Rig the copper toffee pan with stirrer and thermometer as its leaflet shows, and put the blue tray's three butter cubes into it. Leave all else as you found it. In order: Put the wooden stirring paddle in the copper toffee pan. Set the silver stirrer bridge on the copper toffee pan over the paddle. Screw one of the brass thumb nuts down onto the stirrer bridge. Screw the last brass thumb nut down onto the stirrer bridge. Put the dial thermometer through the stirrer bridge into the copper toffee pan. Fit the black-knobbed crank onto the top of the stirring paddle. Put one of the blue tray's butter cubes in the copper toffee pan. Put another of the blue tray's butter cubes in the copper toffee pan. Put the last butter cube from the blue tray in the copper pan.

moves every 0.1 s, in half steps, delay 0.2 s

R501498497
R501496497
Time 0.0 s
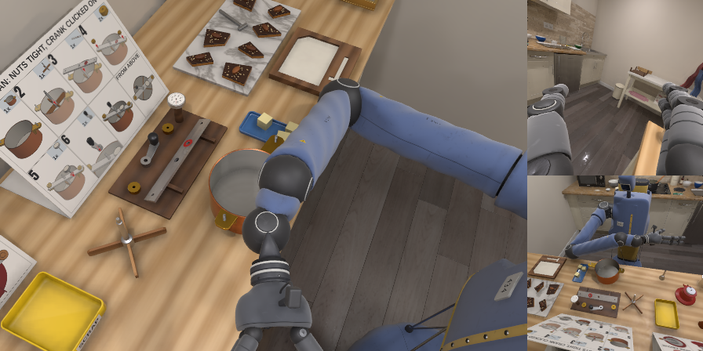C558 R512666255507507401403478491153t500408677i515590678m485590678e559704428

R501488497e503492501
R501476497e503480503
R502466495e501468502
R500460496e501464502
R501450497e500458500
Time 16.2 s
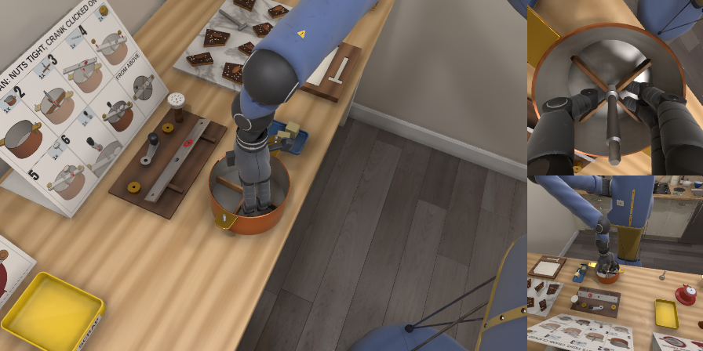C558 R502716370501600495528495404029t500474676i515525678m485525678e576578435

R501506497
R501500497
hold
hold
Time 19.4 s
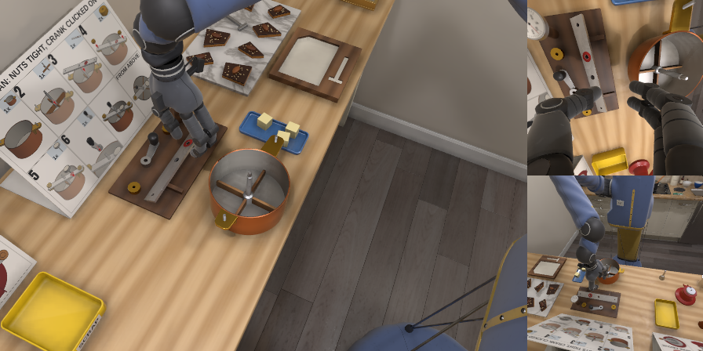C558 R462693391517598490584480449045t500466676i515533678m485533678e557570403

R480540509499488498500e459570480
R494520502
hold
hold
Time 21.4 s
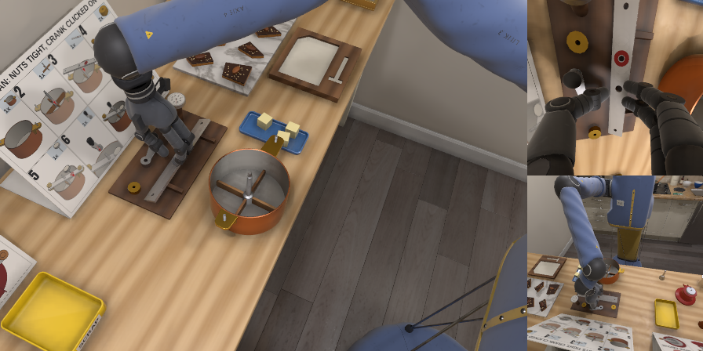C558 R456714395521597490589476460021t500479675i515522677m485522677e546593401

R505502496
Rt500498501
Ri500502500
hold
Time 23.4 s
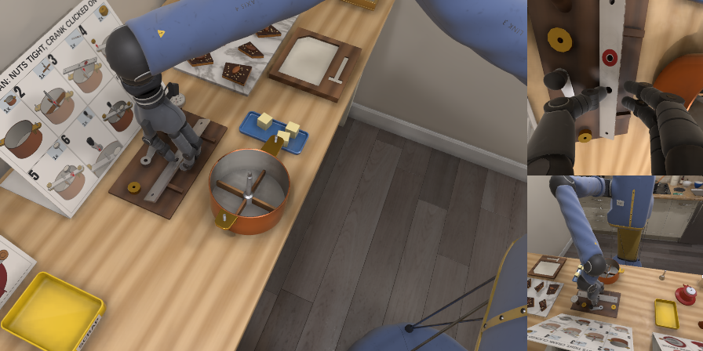C558 R460715393521597490589477460026t500475677i515523678m485523678e549591406

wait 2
R499488498t500503499i500498500m500499500
R496482500499500498500t500508498i500495499m500495499
R488488503497500493500t500513495i500490497m500491497
R479496502497500488500t500514495i500489496m500489496
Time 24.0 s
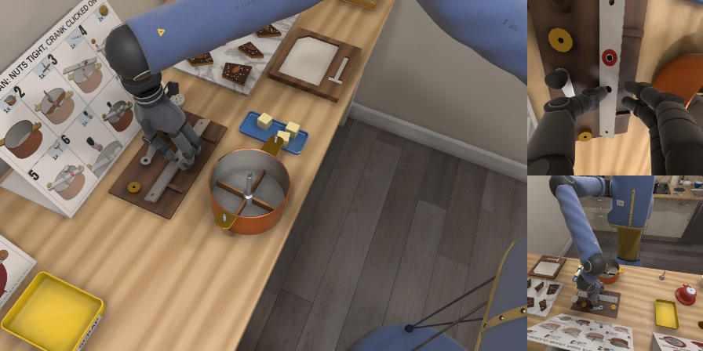C558 R459713394522597489588475460018t500480676i515520678m485520678e548591405

R477502501497500488500t500495502i500503501m500503501
R482502499497498493500
R493504499498498496500
R502504499m500503501
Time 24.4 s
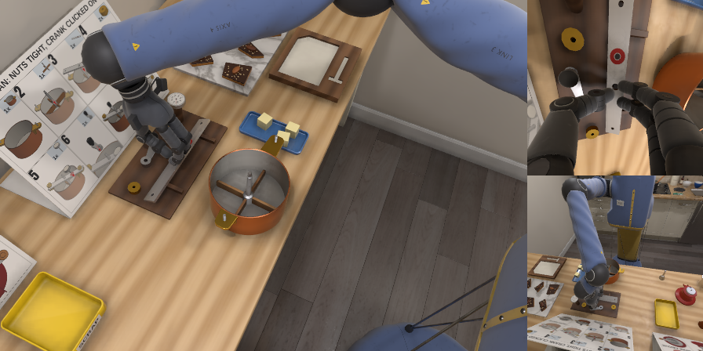C558 R455713394529595486587468462015t500481675i515518677m485518677e540597391

R506504498
R505504496
R505504496
R505504496
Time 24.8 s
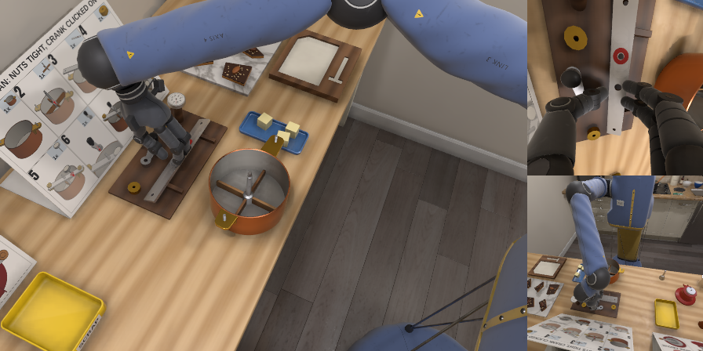C558 R455714394529595486587468462021t500478677i515521678m485521678e539598390

R505504496
R505504496
R505504496
Ri500499500
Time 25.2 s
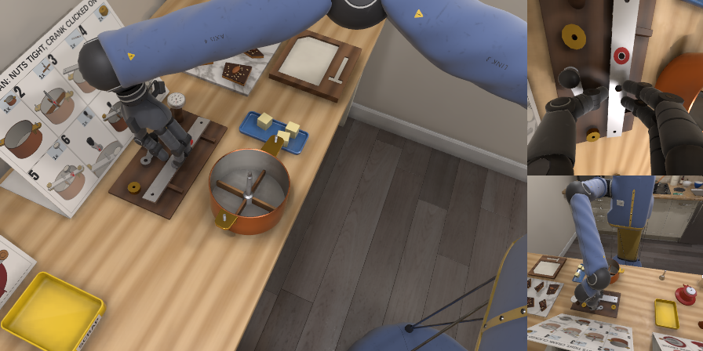C558 R456715394530595487586467462022t500478677i515522678m485521678e539599390

hold
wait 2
R507500495
R512500493
R514500492
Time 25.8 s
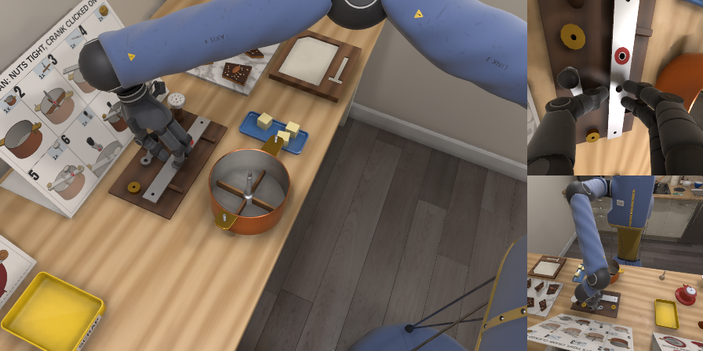C558 R456715394530595487586467462021t500477677i515521678m485521678e540599390

R514500492i500501501
R514500492
R512500493
R512500493i500502501
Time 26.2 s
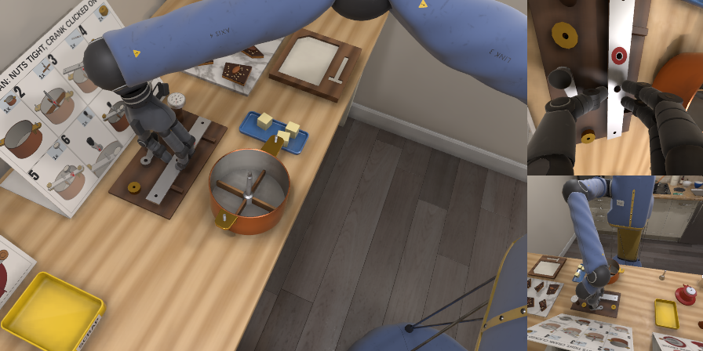C558 R458715393530595487586467462022t500477677i515520677m485521678e541597394

R512500493
R508500494
hold
Rt500501499i500502501
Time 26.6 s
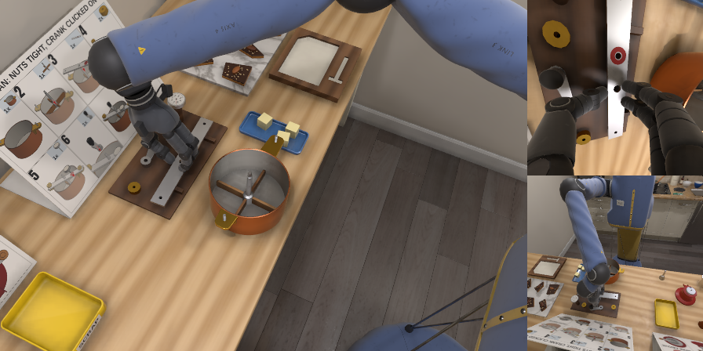C558 R460715392530595487587467462022t500477677i515520678m485521678e543596396

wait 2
R506494498502500504500t500491500i500512501m500509500
R509486501504500509500t500487500i500517501m500511500
R511484506508498518500i500513500m500510500
R514488507511496530500t500495500i500504499
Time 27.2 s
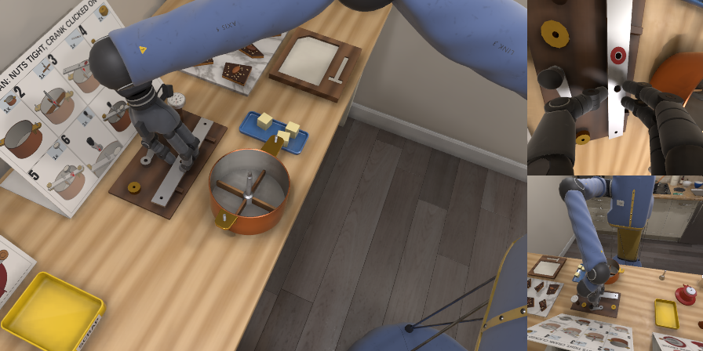C558 R460715392528595488587469462030t500473676i515526679m485525678e545593400

R516490506512494534500i500498499
R513492505511494532500t500501500
R506504500507496523500
R503516497505498511500
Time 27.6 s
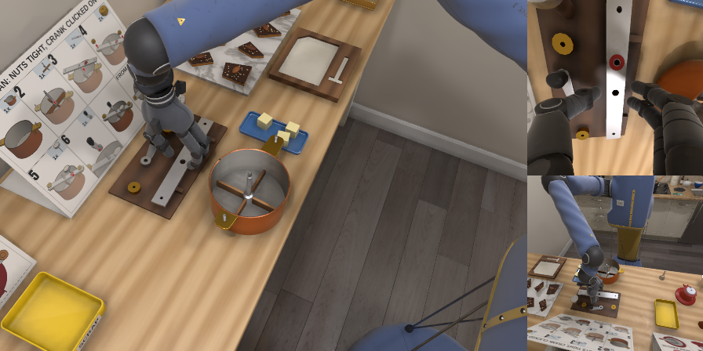C558 R463713395508600497593491463046t500465676i515534678m485532678e559585419

R501524497502500504500
R501520497
R502510499
hold
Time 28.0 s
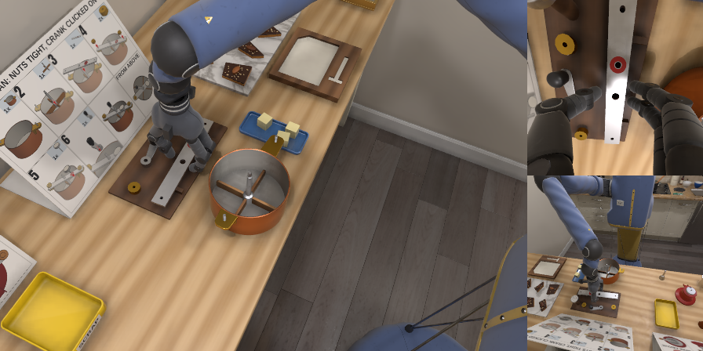C558 R463717395500600500593500464045t500466676i515533678m485532678e561587423

hold
R502494499
R502490499
hold
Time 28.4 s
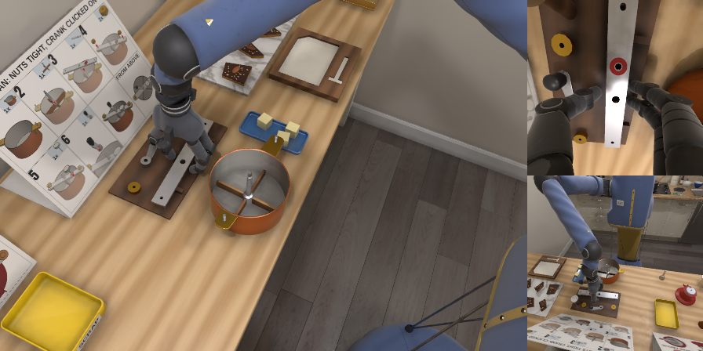C558 R463718395500600500593500464045t500466676i515533678m485532678e561587423

hold
hold
Rt500504500i500496500m500495500
hold
Rt500504500i500496500
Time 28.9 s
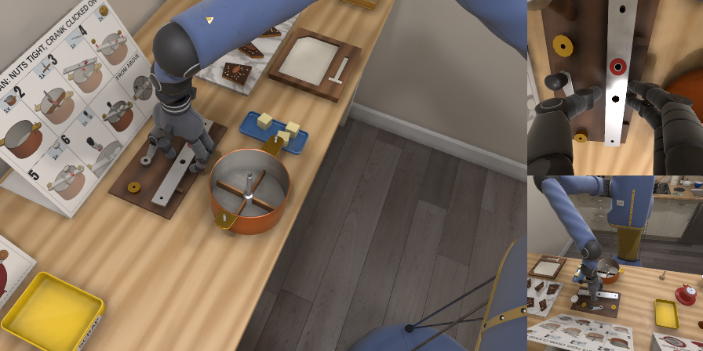C558 R463717395500600500593500464044t500466676i515532678m485532678e562587423

Rt500504500i500496500m500495500
Rt500504500i500496500m500500501
Rt500504500i500496500m500501500
Rt500499500i500500501
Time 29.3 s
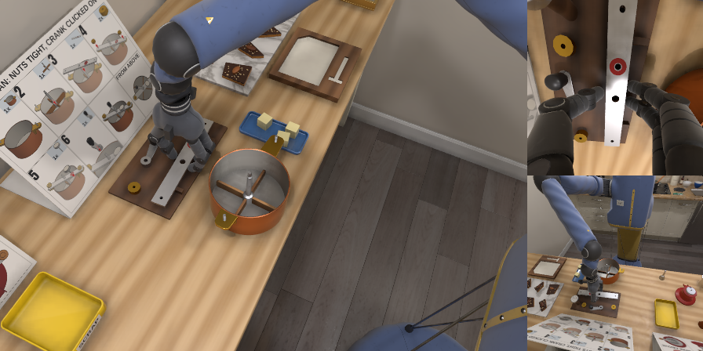C558 R463717395500600500593500464034t500471676i515528678m485527678e562587423

Rt500510497i500492498m500490497
Rt500521492i500483494m500481494
Rt500530486i500476490m500475491
Rt500529487i500477491
Rt500529487i500476491m500476491
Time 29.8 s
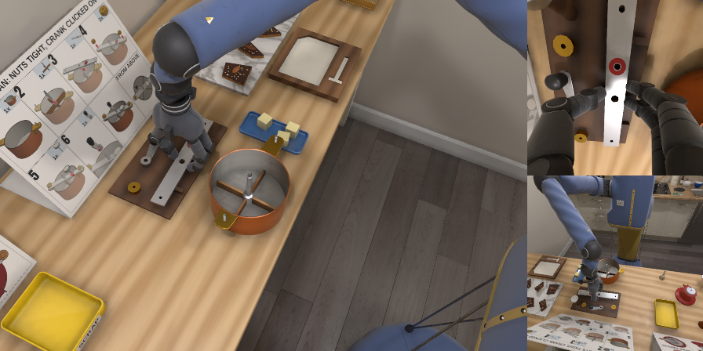C558 R463717395500600499593500464028t500475676i515525677m485525677e562587423

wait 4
R503496497
hold
hold
hold
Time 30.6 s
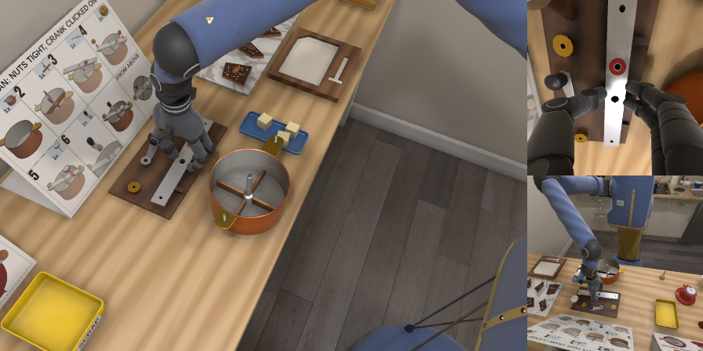C558 R463717395500600499593500464028t500475675i515525677m485525677e562587423

R501488497
R501476497
R501464497
R501456497
R501452497
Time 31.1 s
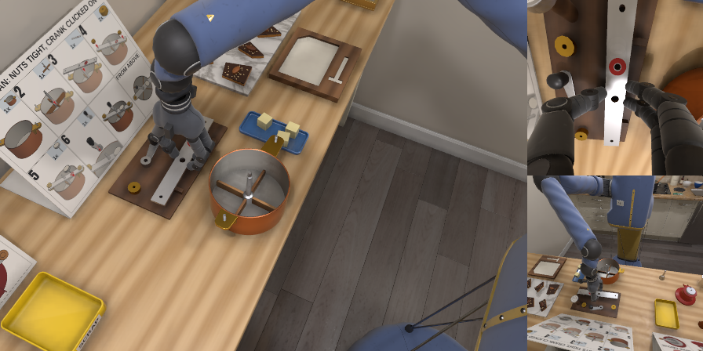C558 R463714395500600500593500464028t500475675i515525677m485525677e563585423

R501452497
R499468498
hold
hold
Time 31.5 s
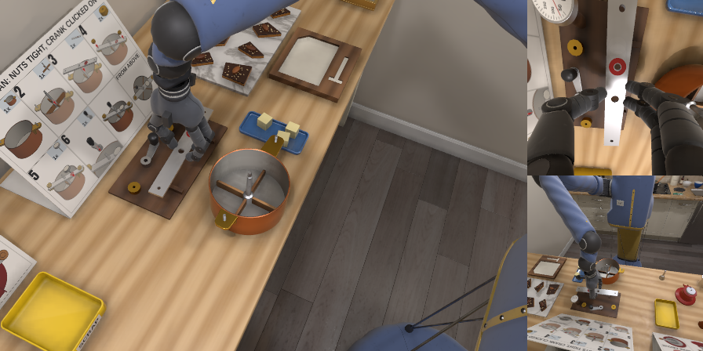C558 R463704395499600499593500464028t500475675i515525677m485525677e564580423

R501498497
R505492496
R512472493
R526452489501500502500e520470507
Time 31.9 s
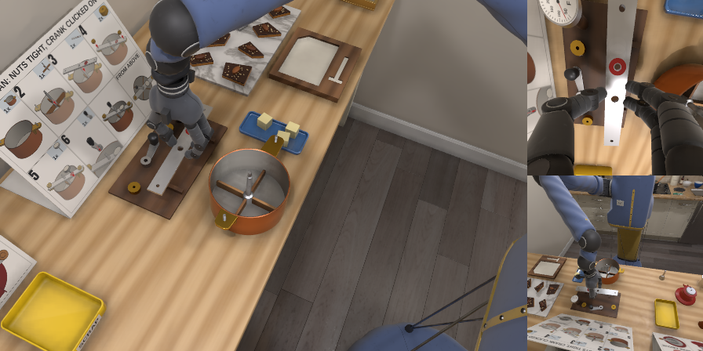C558 R463705395500600499593500464028t500475675i515525677m485525677e565580423

R550438485502502506500e545456524
R574436480501504508500e566456544
R591446475501506508500e572464552
R601458471500508504500e571472550
